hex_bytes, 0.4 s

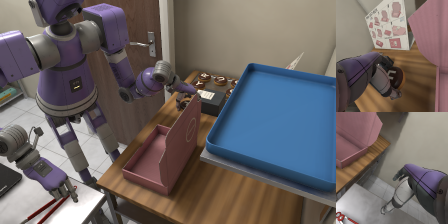R -350 663 463, 0 100 0, 89 0 -46, 58, tips 15 -3 125, 15 97 125, 6 43 74, -10 40 66. L 59 700 928, 0 100 1, -95 1 -31, 67, tips 15 -6 124, 24 -88 125, 7 -88 125, -10 -41 60. Base. Camera 818, -3 62 79, 100 4 0

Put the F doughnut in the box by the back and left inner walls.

800800800800800800668800800800800800800800800800800800800C53AD5829800800800759800800800800800800800800800800800800800800800
